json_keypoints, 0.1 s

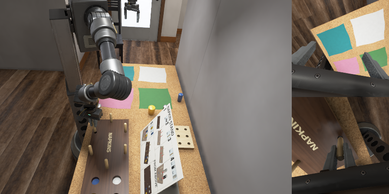R -53 -428 103, 0 0 -100, -82 58 0, 15. L 420 290 447, 0 0 -100, 57 -82 0, 110. Base. Camera -81 -1175 934, 32 69 -65, 92 -37 6
{"right": {"points": [-52.4, -428.1, 222.9, -38.2, -438.2, 102.9, -66.9, -417.9, 102.9]}, "left": {"points": [420.2, 289.6, 567.2, 457.3, 236.9, 446.9, 382.6, 343.3, 447.5]}, "base": [0.0, 0.0, 0.000]}

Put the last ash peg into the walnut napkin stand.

{"right": {"points": [-52.4, -428.1, 217.8, -44.3, -433.9, 97.8, -60.7, -422.3, 97.8]}}
